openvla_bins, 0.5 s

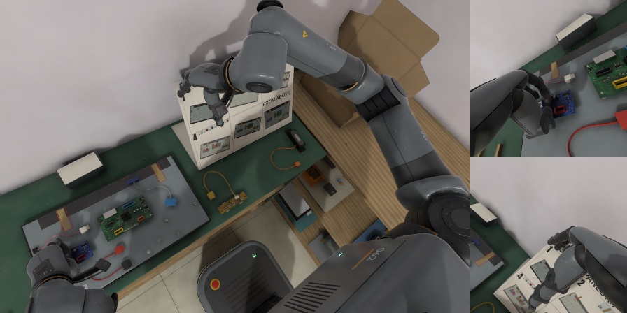R -79 -121 558, -18 42 89, -73 -67 17, 96, tips 17 -13 122, 29 106 124, 6 107 125, -18 107 121. L -415 259 591, -20 39 90, 75 65 -11, 0, tips 17 -36 107, 25 -60 109, 6 -45 64, -13 -42 57. Base. Camera 733, 18 -42 -89

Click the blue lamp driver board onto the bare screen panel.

128 128 128 128 128 128 255 128 128 128 128 128 128 128 128 128 128 128 128 128 128 128 128 128 128 11 127 134 130 128 121 130 128 128 128 128 128 128 128 128 128
